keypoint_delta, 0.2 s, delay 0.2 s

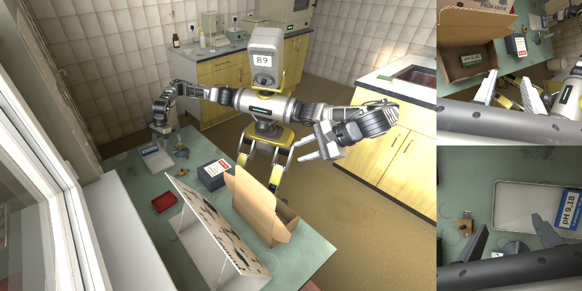R -328 710 885, -16 96 -21, -80 0 60, 73. L 244 469 536, -62 71 35, -8 -50 86, 40. Base. Camera 831, -3 63 78, 100 4 0

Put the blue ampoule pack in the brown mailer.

R427512569468500494506500532 L500500500 B500500500
